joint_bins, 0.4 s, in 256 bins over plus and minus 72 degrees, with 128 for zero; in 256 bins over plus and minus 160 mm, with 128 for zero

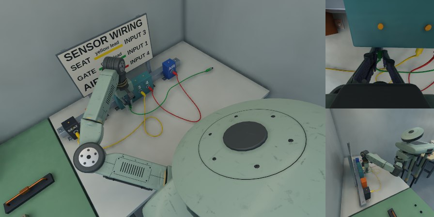R joints -48 107 74 95 71 104 126, 718 -23 61, 0 0 -100, 3 -100 0, 13. Torso joints 556. Base. Camera 113 155 771, 52 -32 -79, -62 -78 -9

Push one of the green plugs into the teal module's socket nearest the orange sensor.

130 128 129 124 129 128 130 1 128 128 128 128
